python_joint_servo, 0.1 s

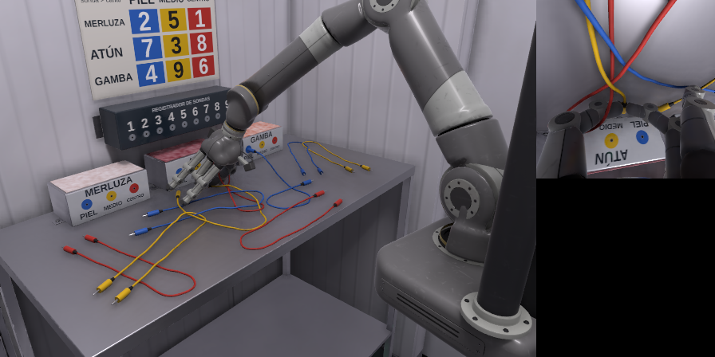R joints 8 34 30 100 -22 28 -86, 706 214 14, 39 27 -88, -29 94 16, 4, tips 0 -16 159, 30 104 173, 0 11 161, -30 105 172. Torso joints 682. Base. Camera -266 682 475, 76 -52 -39, -58 -82 -2
arm.servo_j([0.139, 0.590, 0.516, 1.738, -0.392, 0.486, -1.499])
arm.gripper.move(0.004)
arm.move_thumb(0.000, -0.016, 0.159)
arm.move_index(0.030, 0.104, 0.173)
arm.move_middle(0.000, 0.011, 0.161)
arm.move_ring(-0.030, 0.105, 0.172)
torso.move(0.682)
base.move(0.000, 0.000, 0.000)

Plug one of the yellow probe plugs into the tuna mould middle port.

arm.servo_j([0.141, 0.590, 0.518, 1.738, -0.393, 0.486, -1.500])
arm.gripper.move(0.000)
arm.move_thumb(0.000, 0.001, 0.148)
arm.move_index(0.030, 0.108, 0.170)
arm.move_middle(0.000, -0.016, 0.143)
arm.move_ring(-0.030, 0.108, 0.170)
